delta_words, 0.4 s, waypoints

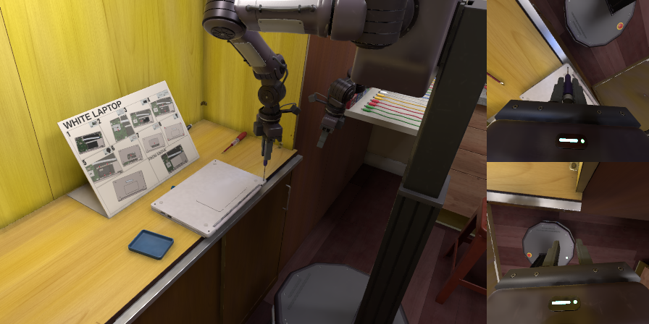R 320 659 1198, -16 99 6, 38 0 92, 32. L 104 618 1025, 0 100 0, 29 0 -96, 15. Base. Camera 1501, 3 54 84, 100 -5 0

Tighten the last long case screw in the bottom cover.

R away 1 L up 1 away 1 cw 25 close 15 B500500500
